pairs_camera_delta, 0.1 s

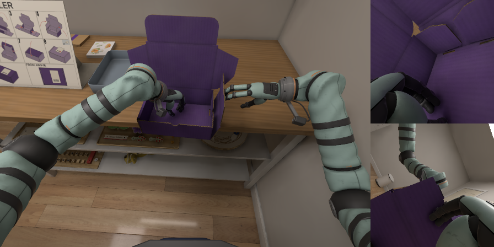R 150 -66 482, -56 21 80, -82 -28 -50, 66, tips 13 0 105, 18 78 106, 3 79 105. L -34 -42 576, 1 61 80, -72 56 -42, 19, tips 13 -26 103, 18 -58 105, 4 -57 105. Base. Head 0 40. Camera 1285, 0 -61 -79

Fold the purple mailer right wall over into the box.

R: position x=-28 y=-9 z=+2 rotation rx=+2.4 ry=+1.2 rz=-1.6 grip=+1 thumb thumb_x=+0 thumb_y=+0 thumb_z=+0 index index_x=+0 index_y=+0 index_z=+0 middle middle_x=+0 middle_y=+1 middle_z=+0 | L: position x=-2 y=+5 z=+6 rotation rx=-0.5 ry=-0.5 rz=+0.5 grip=+2 thumb thumb_x=-1 thumb_y=+3 thumb_z=+1 index index_x=+0 index_y=+1 index_z=+0 middle middle_x=+0 middle_y=+0 middle_z=+0 | base forward=+0 left=+0 turn_left=+0.0
